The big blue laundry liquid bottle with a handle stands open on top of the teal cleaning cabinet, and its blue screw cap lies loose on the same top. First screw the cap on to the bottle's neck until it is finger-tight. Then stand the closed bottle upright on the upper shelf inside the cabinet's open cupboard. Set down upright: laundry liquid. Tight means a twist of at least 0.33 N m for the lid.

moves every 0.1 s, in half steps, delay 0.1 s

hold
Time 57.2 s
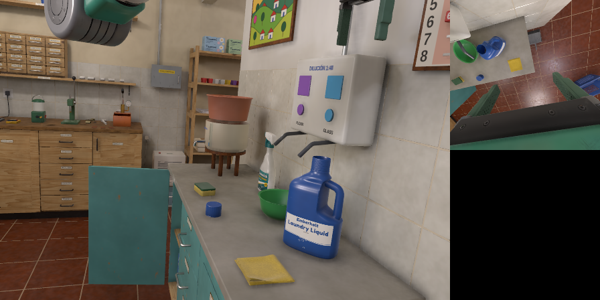C512 R566474427500600500528500404110e506436368

Re504508500
Re512528499
Re518540499
hold
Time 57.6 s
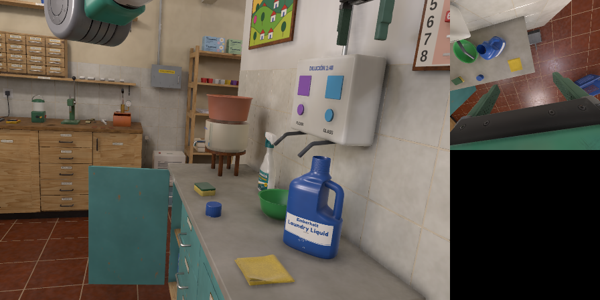C512 R566474427500600500528500404110e507438368

hold
hold
B500501500
B500507500
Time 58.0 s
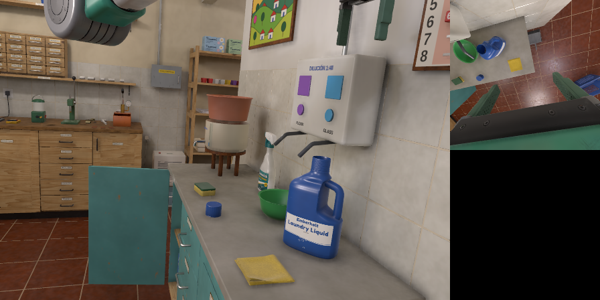C512 R566474427500600500528500404110e508442368

B500519500
B500533500
B500545500
B500554500
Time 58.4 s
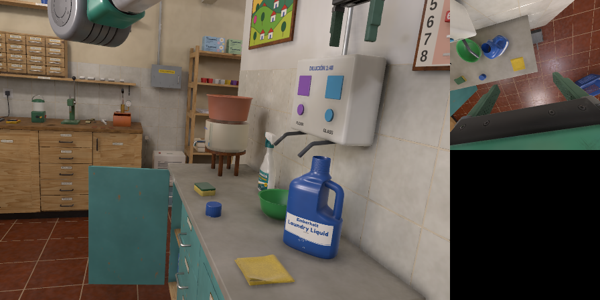C512 R564474436500600500528500404110e506442375

B499561501
B499564501
B500564500
B500560500
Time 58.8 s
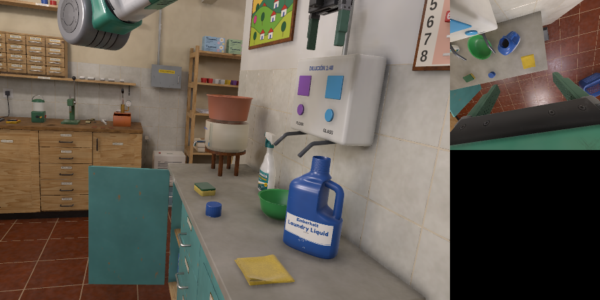C512 R556474461500600500528500404110e499442399

B500553500
B500544500
B500532500
B500519500
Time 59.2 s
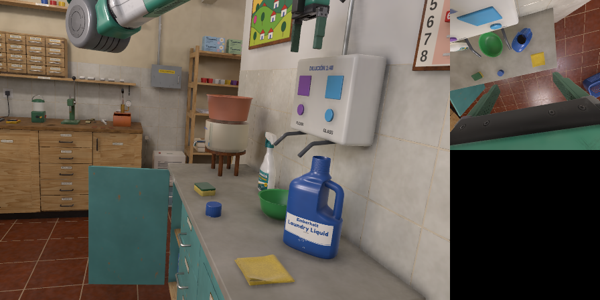C512 R550474481500600500528500404110e493442421

hold
hold
hold
hold
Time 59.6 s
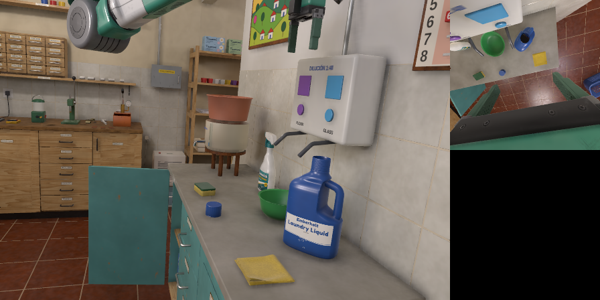C512 R549474484500600500528500404110e491441425

hold
hold
R500506500
R500518500e500518500
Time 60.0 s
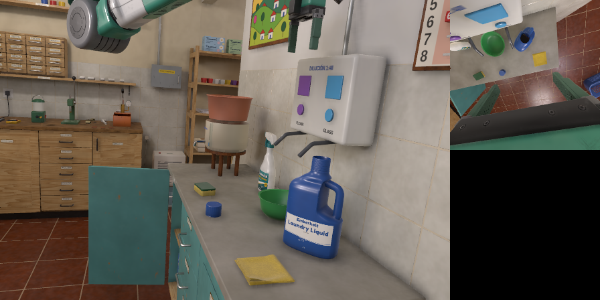C512 R549474484500600500528500404110e491442425

R500532500e500534500
R500546500e500546500
R500554500e500550498
R500556500e500550498
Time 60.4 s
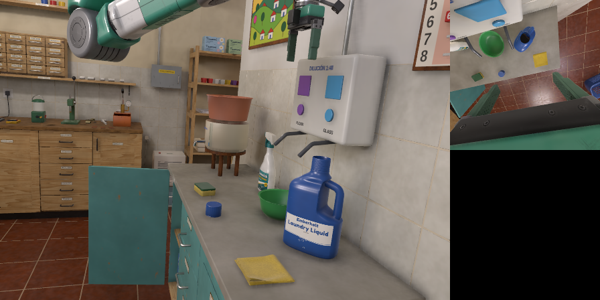C512 R549481484500600500528500404110e491448425

R500546500e500546500
R500544500e500544500
R500542500e500544500
R500544500e500544500
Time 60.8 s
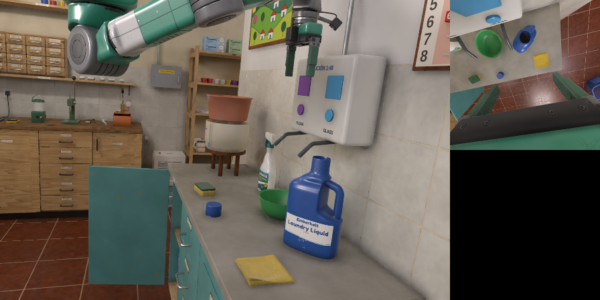C512 R549492484500600500528500404110e492458425

R500542500e500542500
R498542500e500542500
R500540500e500542500
R500534500e500538502
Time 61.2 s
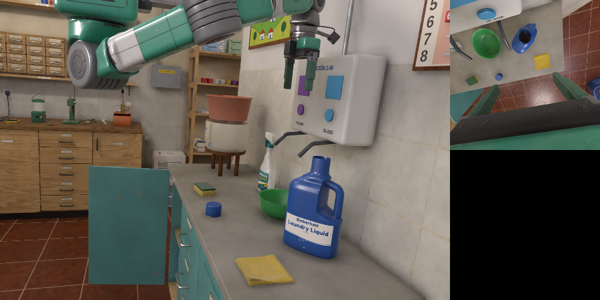C512 R549500484500600500528500404110e492466425

R500520500e500526504
hold
hold
hold
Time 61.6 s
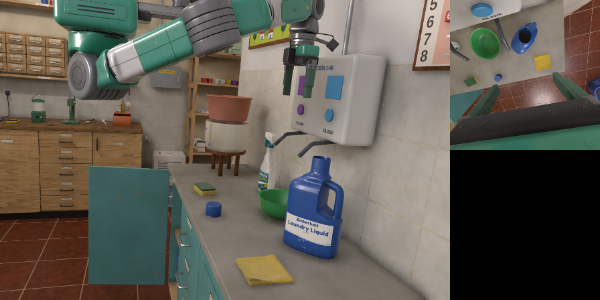C512 R549504484500600500528500404110e491472425

hold
hold
R512516499510486500476
R526532495522468499500
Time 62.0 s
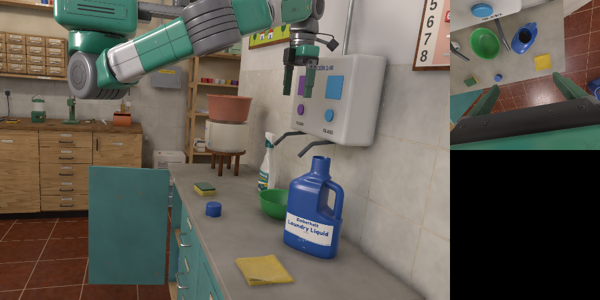C512 R549504484500600500529500404110e491472425

R540552490536446498500
R551566488548432492500e501596466
R555576486555426484500e497610468
R555578482557426474500e497612476
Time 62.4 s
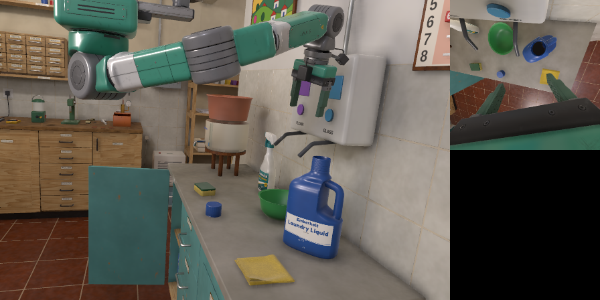C512 R558515482497596528564523427086e493486421

R553578482559428467500e497616488
R549578482560432461500e500608502
R545578480558438456500e497598512
R539572480554446454500
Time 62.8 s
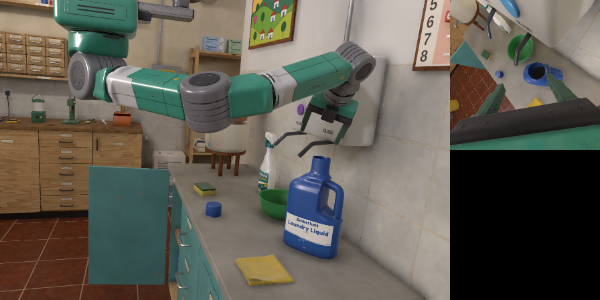C512 R569531478494577563595524479086e492509418

R531558483542462460500
R520540489529476471500
R510520496515488485500
R504508498
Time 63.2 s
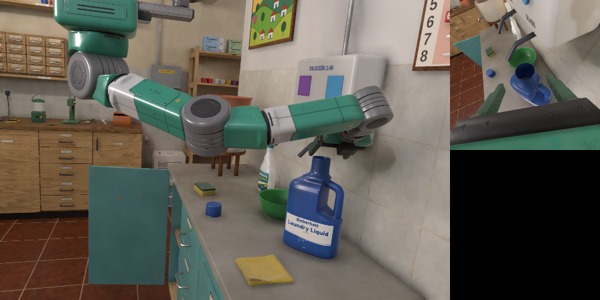C512 R574542475493559580600501508086e493521423

R500502500500500498500
R500500500
hold
R500506510
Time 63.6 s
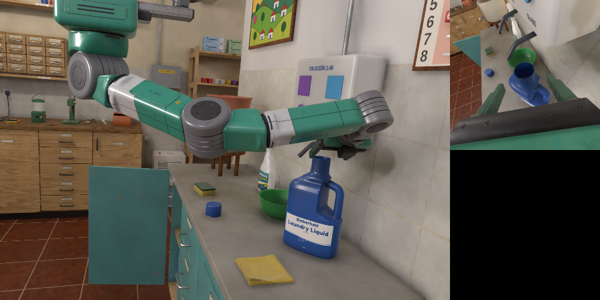C512 R574542475493558581600500509086e493522423

R499518526
R496530544
R496540558
R494542558
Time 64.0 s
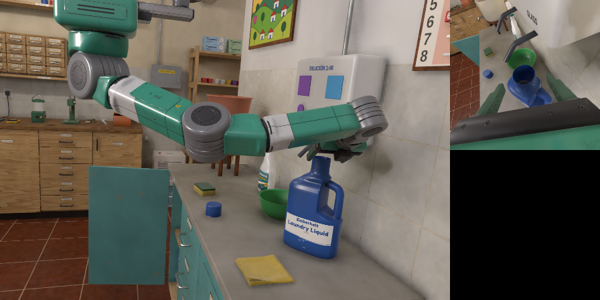C512 R574547481493559581600500509086e493525424

R496534548e498520510
R499522530
hold
hold
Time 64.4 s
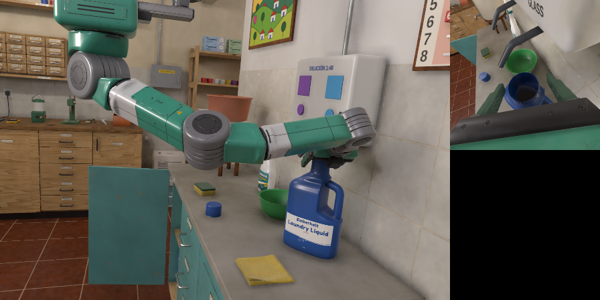C512 R573553490493559581600500509086e493530427

hold
R498500500500500500460
R498502500500500500460
R500502500500500500460
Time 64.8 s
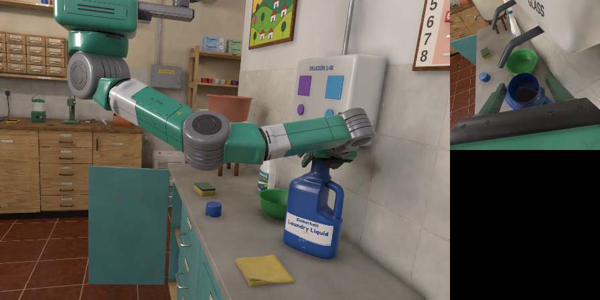C512 R573553490493559581600500509070e493530427

R500500500500500500460
R500500500500500500490
R500500500500500500490
R500500500500500500490
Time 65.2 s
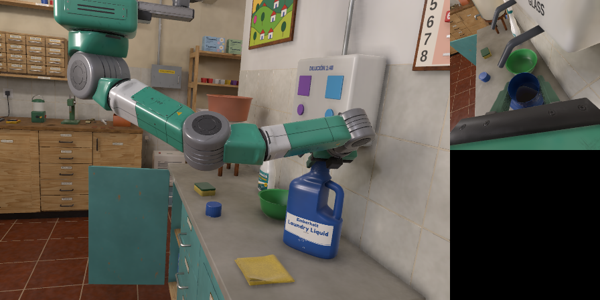C512 R573553490493559581600500509051e493530427

hold
hold
hold
hold
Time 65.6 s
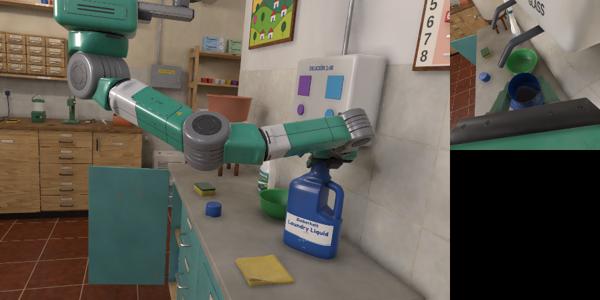C512 R573553490493559581600500509051e493530427

R496484500
R488468501
R462462504
R438468505502502498500e454528448
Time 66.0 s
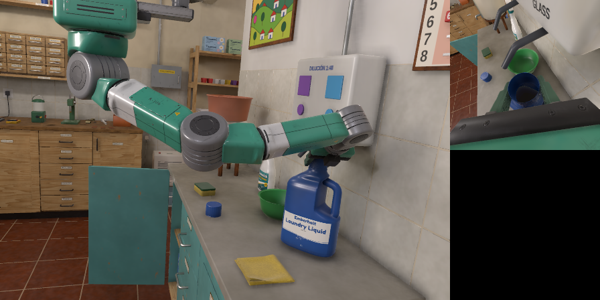C512 R571551491493559580600501509051e492530426

R412476504e436544441
R400480506504502502500e432550449
R399484510502502502500e432548457
R399490514e432548463
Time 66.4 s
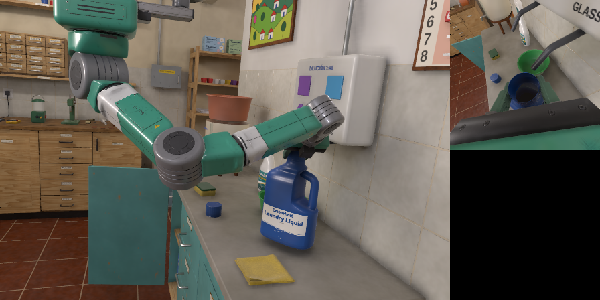C512 R553548492495560580600501506051e481538416

R403490516504502500500e435544471
R411492516e439540477
R429502513502500498500e450534488
R454512510e462528494
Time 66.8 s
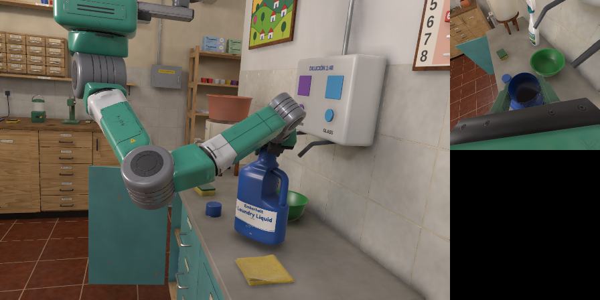C512 R533548495497559581600501504051e467548409

R478518505e474522499
R494516502502500500500e484516501
R500508498e494508500
Re498500498
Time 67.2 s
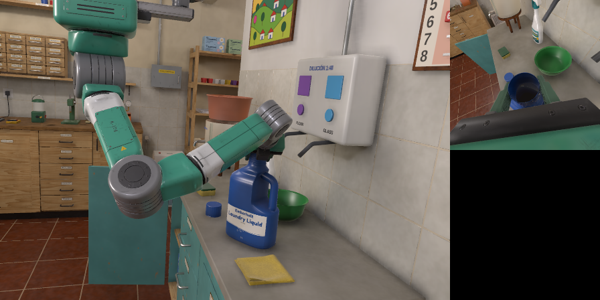C512 R528553497497559581600500504051e461553409

hold
hold
R502494498
R502502500500500500535
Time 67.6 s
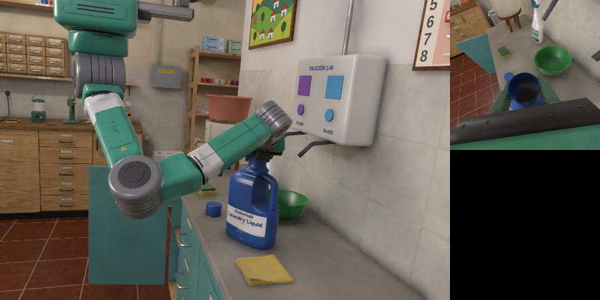C512 R528553497497559581600500504051e461553409

hold
hold
hold
R500492492
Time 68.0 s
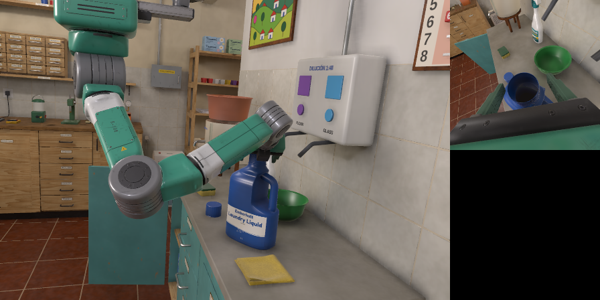C512 R528553497497559581600500504086e461553409

R501478476
R502460456e497474476
R503446438e497464470
R503442436e499464472
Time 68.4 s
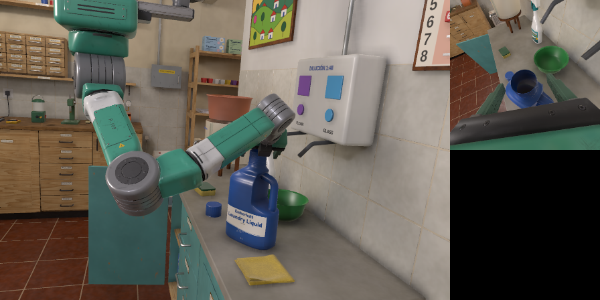C512 R528547491497559581600500504086e461551407

R502452450e499472478
R499472472e499484488
Re498492494
R500498498
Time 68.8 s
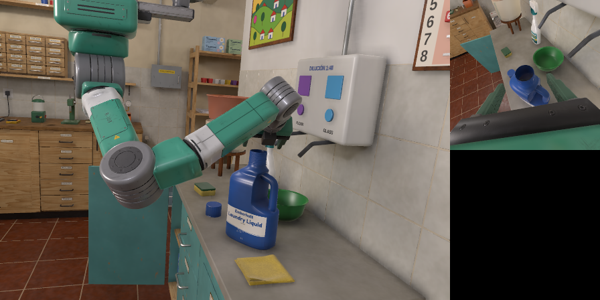C512 R529539481497559581600500504086e461545403

hold
hold
hold
B500504500
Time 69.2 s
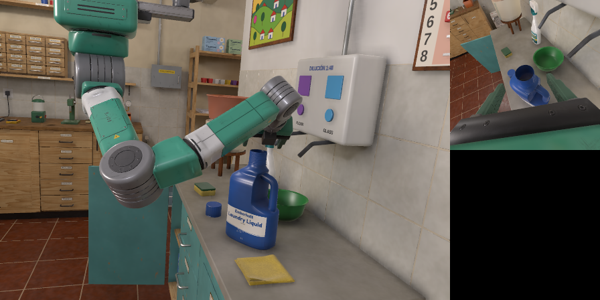C512 R529539481497559581600500504086e461545402

B500513500
B500524500
B500534500
B500542500
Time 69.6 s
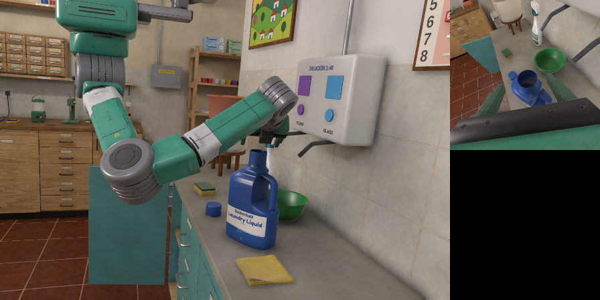C512 R527539488497559581600500504086e459545407

B499549500
B499556500
B500561500
B500565499
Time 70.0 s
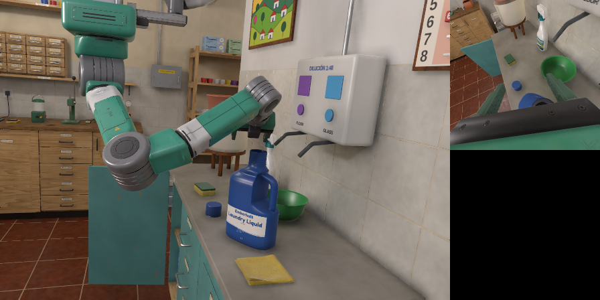C512 R520539509497559581600500504086e453545426

B500569499
B500571500
B500571500
B499569500
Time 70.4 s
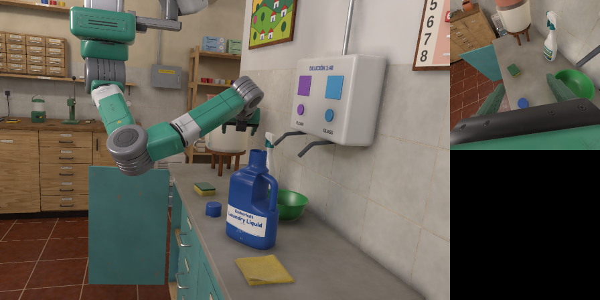C512 R512539537497559581600500504086e445545454

B499566500
B500562500
B500557500
B500551500
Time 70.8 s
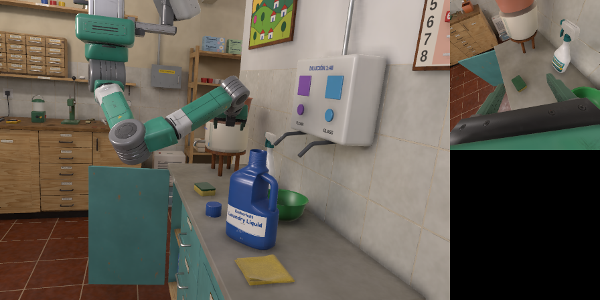C512 R505539563497559581600500504086e437545481

B500543500
B500534500
B500524499
B500515499
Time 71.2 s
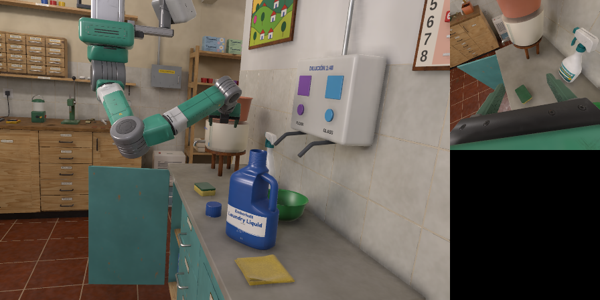C512 R500539580497559581600500504086e432545499

hold
hold
hold
hold
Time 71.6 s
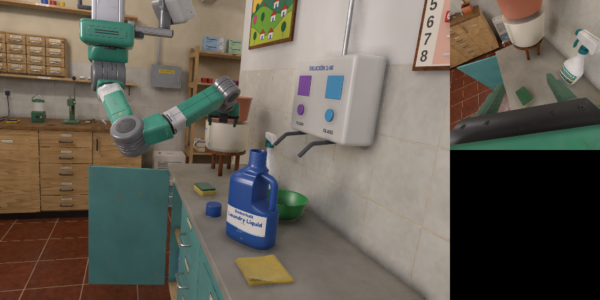C512 R499539581497559581600500503086e430545503

R500500500
hold
hold
R503516484491490486500
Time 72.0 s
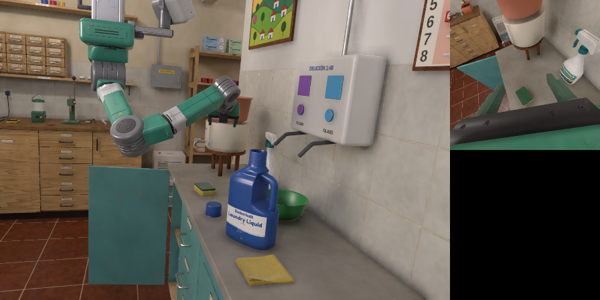C512 R499539581497559581600500503086e430545503

R505534466481476471500
R506556442470458455500
R509572428460444442500e495482486
R508586418455432440500e491480482
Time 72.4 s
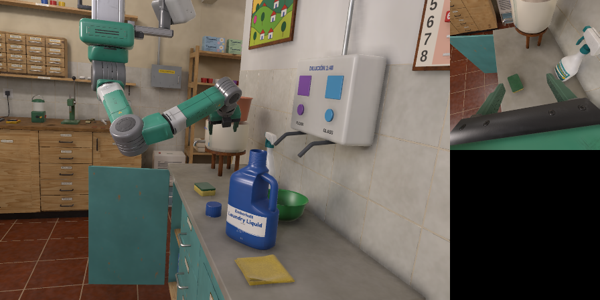C512 R500547573497571570594479526086e430544502

R506592416452424444500e487482481
R502594418452420450500e485486483
R497596420452418458500e481488483
R493596424453420466500e483488485
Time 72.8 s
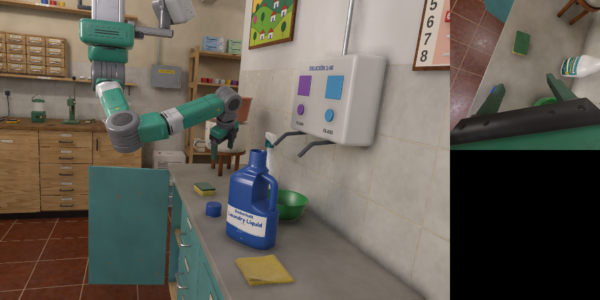C512 R501566556498591542553465577086e428541499

R491596428455420474500e481488485
R489596433459422480500e483488485
R489590439463428486500
R488572453470444493500
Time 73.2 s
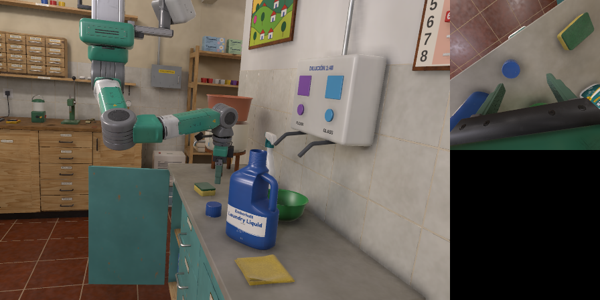C512 R499586542499599513497487599086e424538496

R491546470478462497500
R497522486488482497500
hold
hold
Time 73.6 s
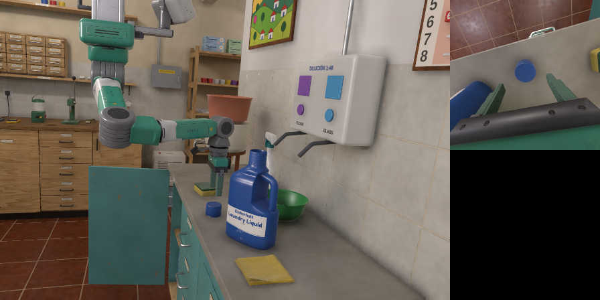C512 R498595536500600500474500596086e422537494

R500500500500500500500
hold
R500500500
R500508500
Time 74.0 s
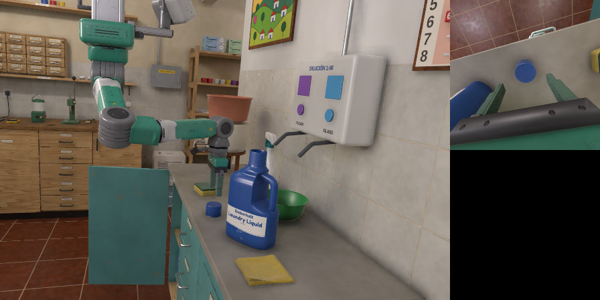C512 R498595536500600499474501596086e422537494

R500522500
R498540502
R498554502
R498564500
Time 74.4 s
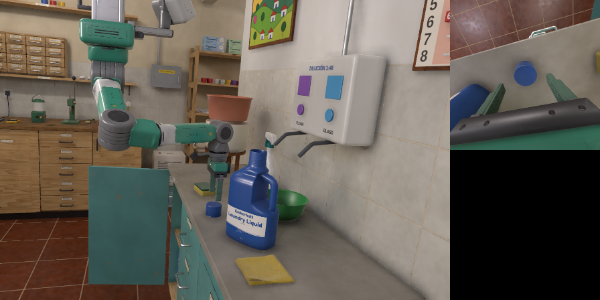C512 R498601536500600500474500596086e422539495

R500562498
R500554500
R500542500
R500526500
